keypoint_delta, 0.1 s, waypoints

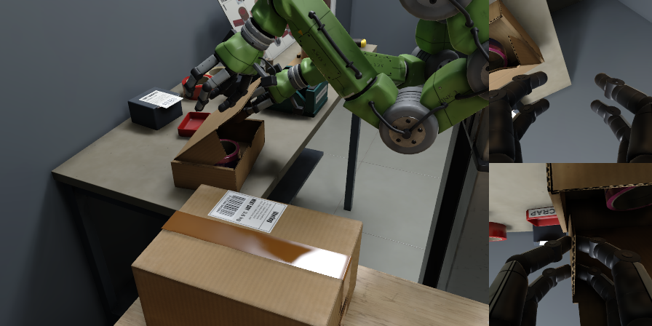R -25 536 1107, -84 50 23, -30 -5 -95, 0, tips 19 -3 144, 18 9 144, -18 8 143, -18 -4 142. L -92 390 829, -63 78 5, -56 -40 -72, 53, tips 18 35 147, 18 -34 147, -18 -34 147, -18 34 147. Base. Camera 665, -3 55 84, 100 5 0

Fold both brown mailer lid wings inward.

R499501501501501499501501499t500526481i500461471m500465476r500532477 L475486523494499513529516496t500507500i500493500m500493500r500508500 B500500500
